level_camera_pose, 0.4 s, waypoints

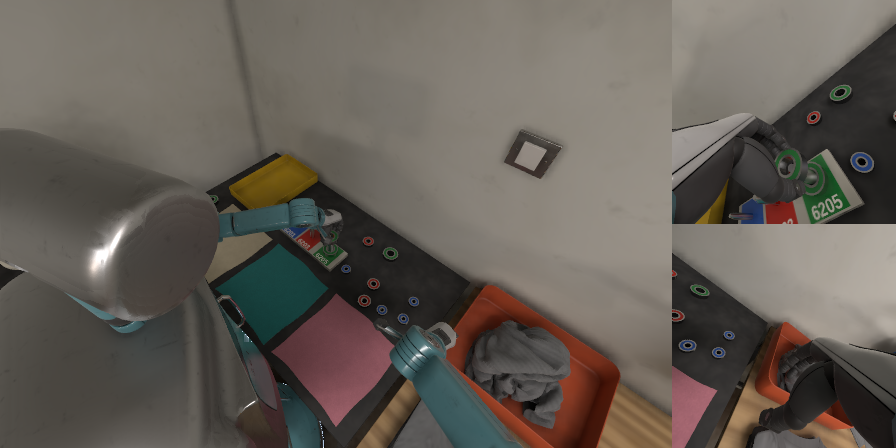R 217 726 241, 0 100 0, 84 0 55, 60, tips 15 9 124, 21 84 125, 4 84 125. L -8 801 628, 0 100 0, -59 0 -81, 44, tips 15 -17 124, 22 -75 125, 4 -76 125. Base. Camera 903, 1 76 65, 100 -1 0
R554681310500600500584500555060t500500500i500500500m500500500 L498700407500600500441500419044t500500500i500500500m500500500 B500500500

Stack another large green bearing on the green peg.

Rm500499499 L498703407500600501441501419029t502478496i498515497m500508498 B499500500
